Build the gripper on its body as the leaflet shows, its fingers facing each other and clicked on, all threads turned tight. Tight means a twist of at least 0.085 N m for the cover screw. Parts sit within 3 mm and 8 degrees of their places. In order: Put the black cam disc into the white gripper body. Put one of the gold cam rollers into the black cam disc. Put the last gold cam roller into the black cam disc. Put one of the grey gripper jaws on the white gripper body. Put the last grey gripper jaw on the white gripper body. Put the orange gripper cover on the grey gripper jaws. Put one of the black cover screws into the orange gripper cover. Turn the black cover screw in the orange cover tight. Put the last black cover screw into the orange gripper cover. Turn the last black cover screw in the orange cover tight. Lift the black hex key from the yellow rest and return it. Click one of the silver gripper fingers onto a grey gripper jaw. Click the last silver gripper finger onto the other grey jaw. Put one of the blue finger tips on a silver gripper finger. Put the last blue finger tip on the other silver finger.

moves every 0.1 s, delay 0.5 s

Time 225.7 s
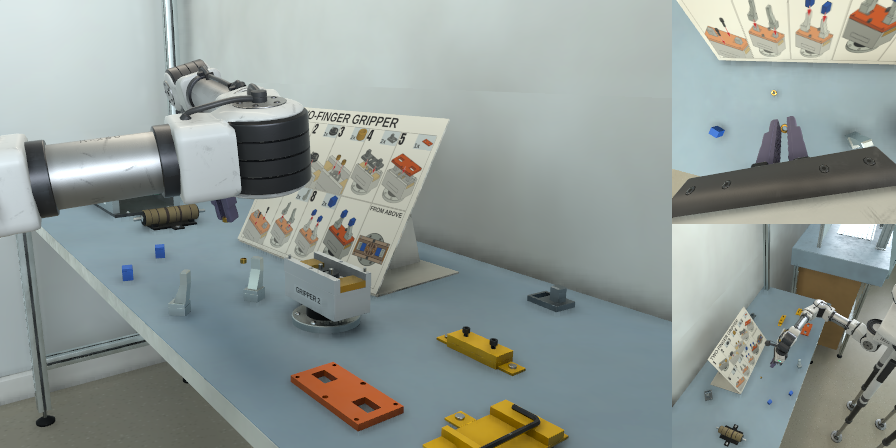C513 R457561505515593533582507443010e483518406

R538498454498509498500e499498457
R538500455498509497500e497497458
R537503456498508496500
R535506458499507497500
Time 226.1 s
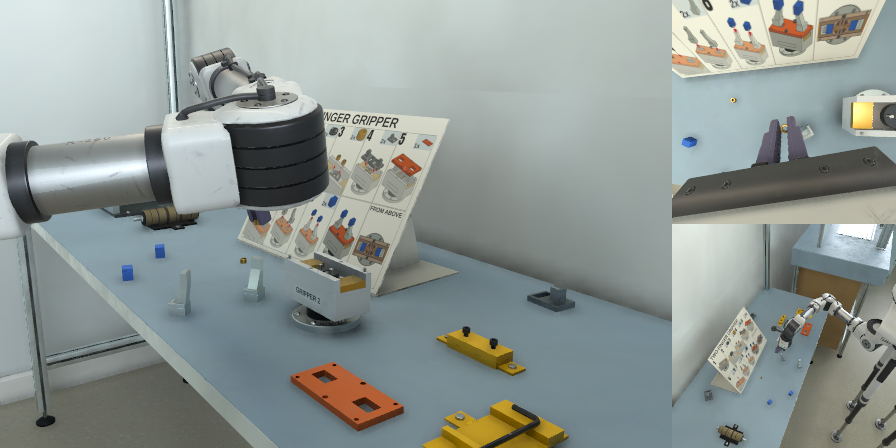C513 R473558486519594529573506432010e487517387

R528509466499505498500
R520510476500503499500
R512509486500502499500e497504487
R506507493e498500493
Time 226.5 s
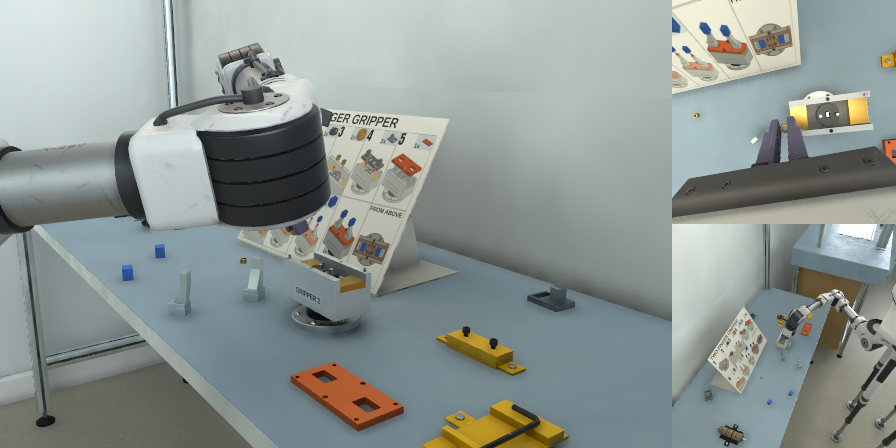C513 R489557468526594524564502424010e488516369

R502504498
hold
hold
R500500500
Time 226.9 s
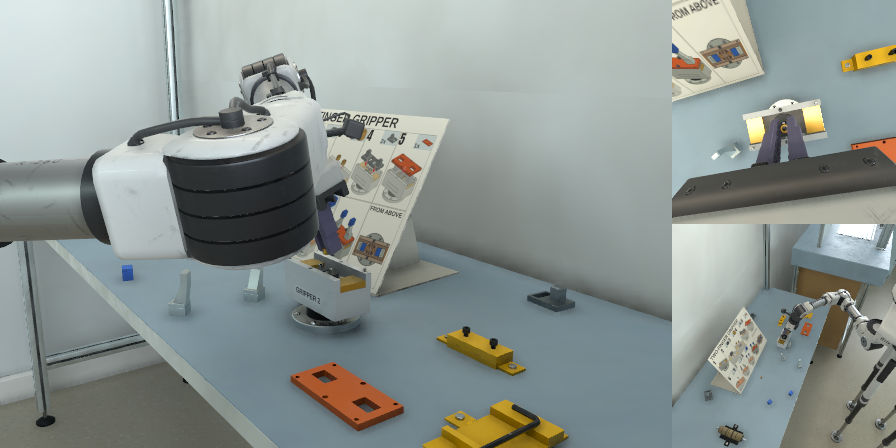C513 R499560456529593522560500420010e486520355

hold
hold
R500504500
R500508500
R500509500
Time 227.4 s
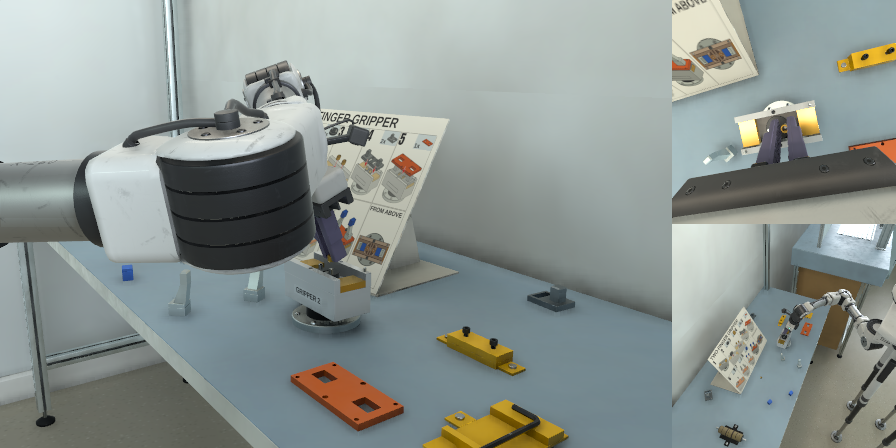C513 R500562455530593522559500419010e485520353

R500508500
R500508500
R500509500
hold
R500501500
hold
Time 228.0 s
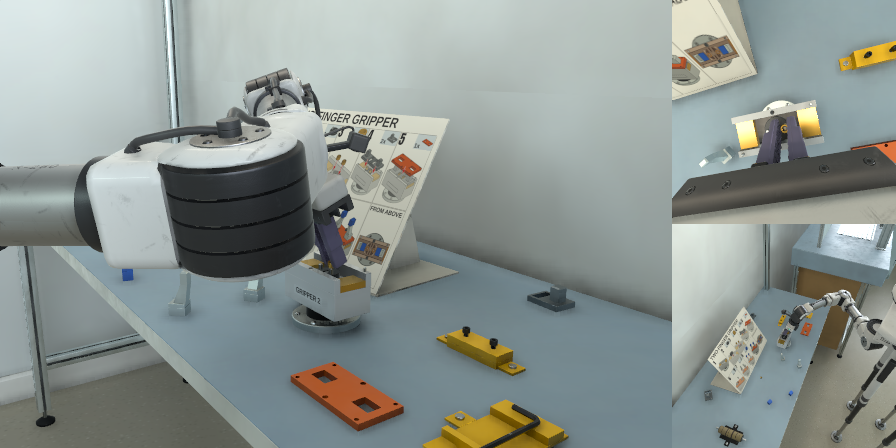C513 R500565455530593522559500419010e485521353

hold
R500501500499500501510
R500501500499500501507
R500501500500500500500
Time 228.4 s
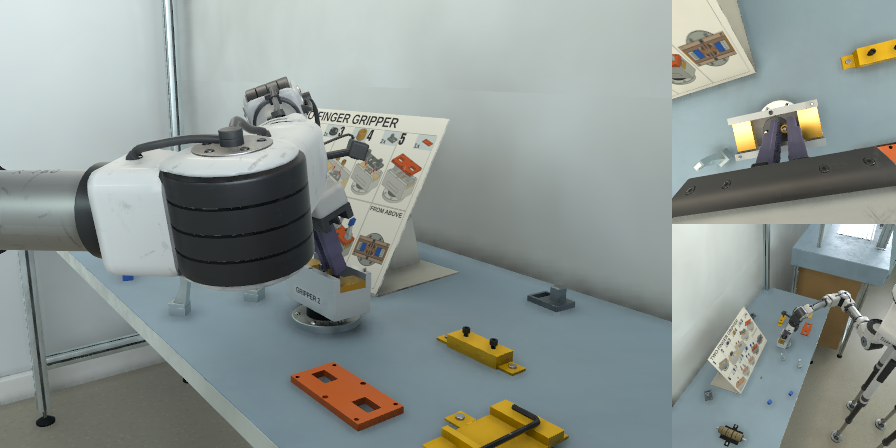C513 R500567455530593522559500419010e486523353

hold
hold
hold
R499495501
R498487502
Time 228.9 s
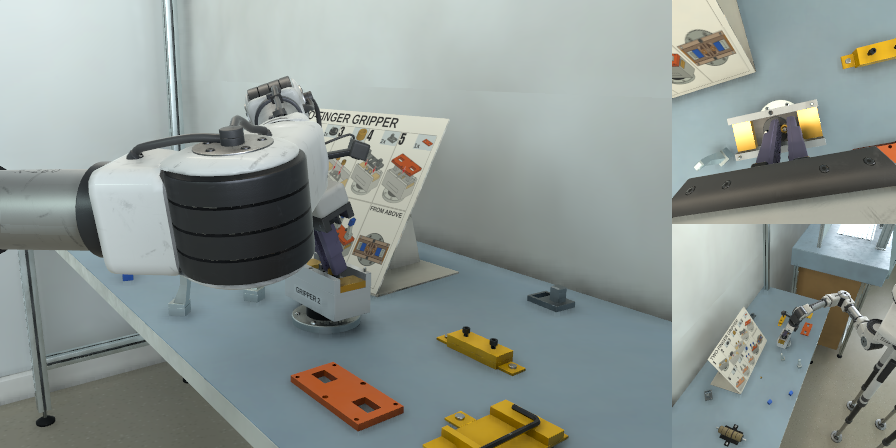C513 R500567455529593521559500419010e486523353

R494481509499498500500
R488481521499496500500e504485520
R481484534500494501503e506488532
R475489544501493502500e506492541
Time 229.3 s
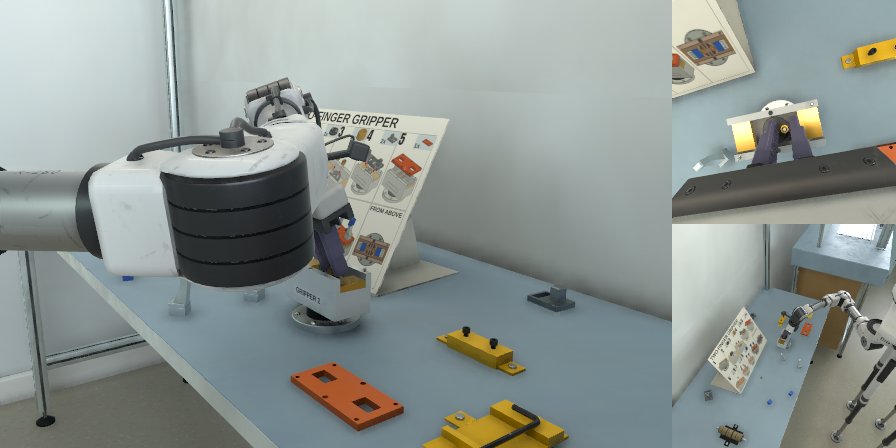C513 R500567455530593522559500419017e486523353

R471494549501491503505e505495546
R470498551501489502500
R471501551501488501505
R471504551501488500500
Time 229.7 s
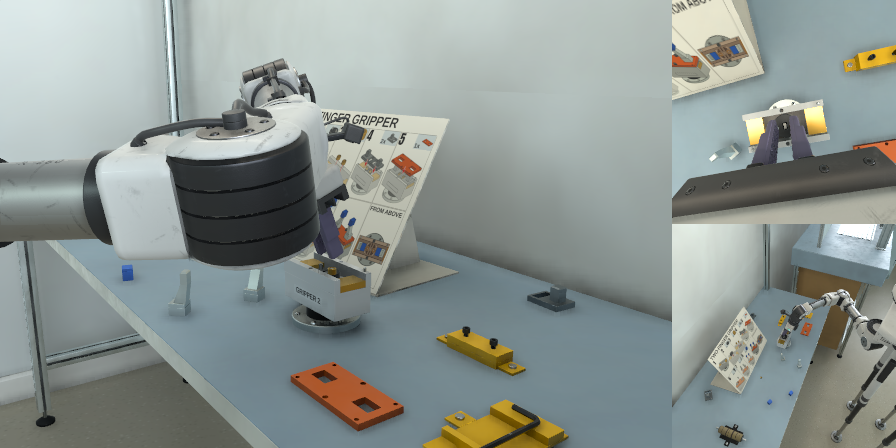C513 R498562457529593521560499420017e486519357

R471506551501488499500e496501546
R471507550501488499500e493500547
R472510550500488499500e491502545
R472513549501489499500e488505547
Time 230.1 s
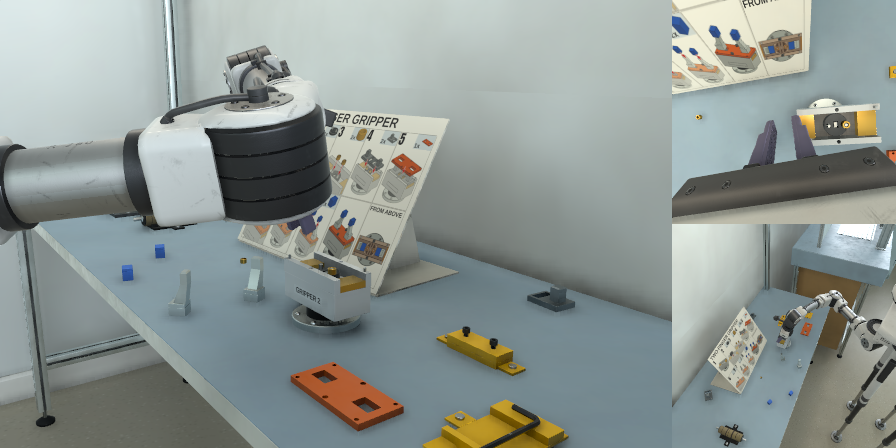C513 R487558477523594525570502429022e488517375

R473518547501490499500e487509543
R475522544501491499500e486510539
R480525535501492499500
R487525524501495499500
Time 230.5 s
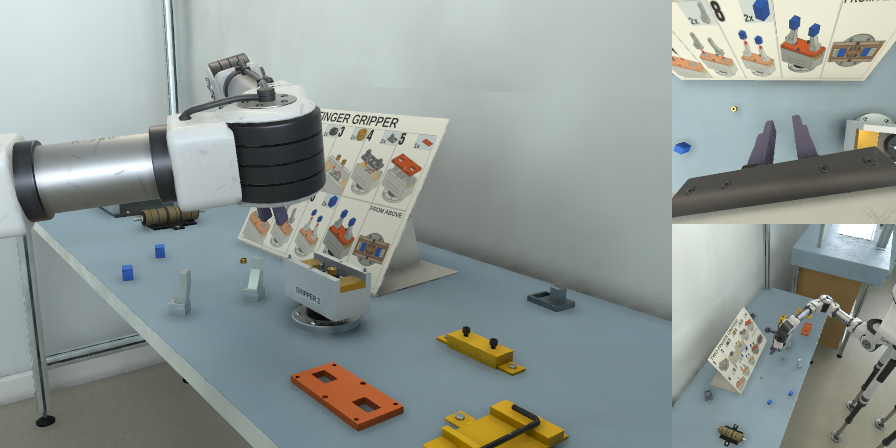C513 R474560498519594530581502442024e486517395

R493521513500497499500
R497514505
R499507501
hold
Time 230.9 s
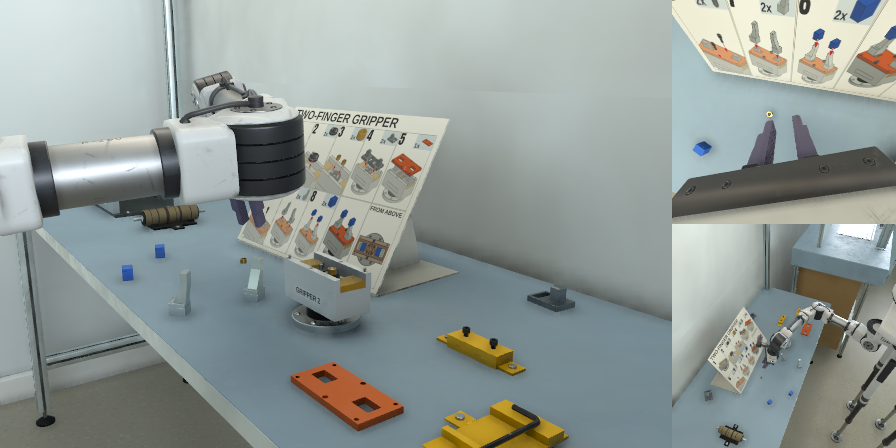C513 R463567517515593532589501455024e480520413

hold
R501510500
R501519501
R501523500
